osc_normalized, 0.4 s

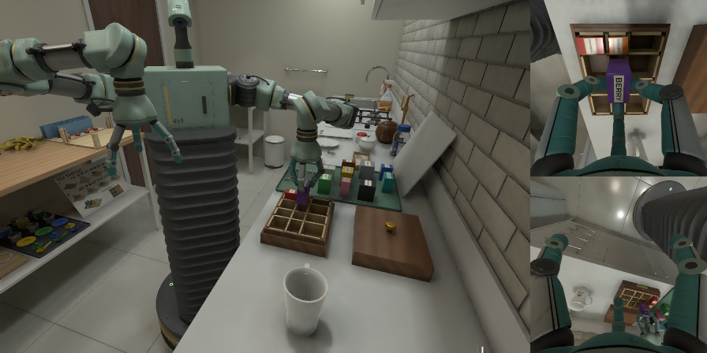R 422 -121 283, 0 0 -100, -70 71 0, 142, tips 0 -82 146, 71 41 146, -71 41 146. L 395 318 138, 0 2 -100, 8 100 2, 34, tips 0 25 146, 22 -12 146, -21 -12 146. Base. Camera 1082 -7 533, -86 25 -44, 27 96 1

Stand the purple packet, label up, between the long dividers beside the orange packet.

[0.000, 0.000, 0.000, 0.000, 0.000, 0.000, -0.99, 0.000, 0.000, 0.000, 0.000, 0.000, 0.000, 0.000, 0.000, 0.000, -0.001, -0.003, -0.066, 0.000, 0.000, 0.000, 0.74, 0.000, 0.000, 0.000, -0.006, 0.000, 0.000, 0.000, 0.000, 0.000, 0.000, 0.000, 0.000]
